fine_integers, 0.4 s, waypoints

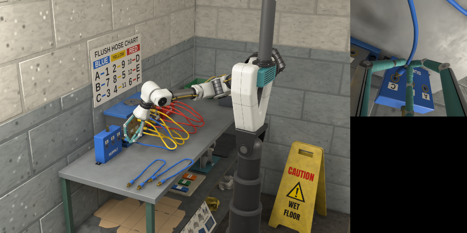R 635 13 89, 34 17 -93, -13 98 14, 4, tips 0 -12 197, 3 5 197, -4 5 195. Base. Camera -618 1538 1027, 50 -78 -38, -84 -55 1
63473,1336,8927,-1465,27753,2260,357,0,-1226,19739,333,519,19713,-358,498,19460,0,0,0

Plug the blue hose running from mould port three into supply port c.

63718,1360,8754,-1387,27688,2246,5353,0,2374,18039,-3567,-2081,17013,3042,-1702,17360,5,-4,1
